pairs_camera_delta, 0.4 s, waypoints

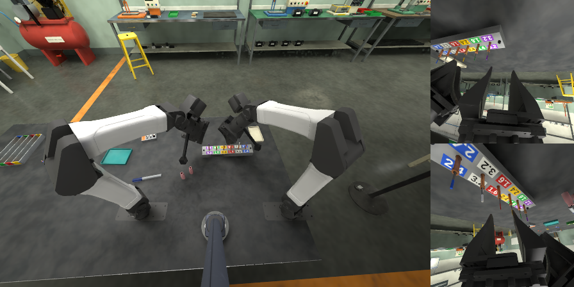R 75 -15 702, -45 32 83, -49 69 -53, 40. L -83 -10 656, 21 10 97, -92 -32 24, 40. Head 0 52. Camera 638, 0 -62 -79

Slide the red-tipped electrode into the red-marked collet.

R: position x=+37 y=-19 z=-40 rotation rx=+1.6 ry=+3.0 rz=+5.8 | L: position x=-27 y=+8 z=-23 rotation rx=-1.9 ry=+7.0 rz=+11.1 | head pan=+0.0 tilt=-0.1
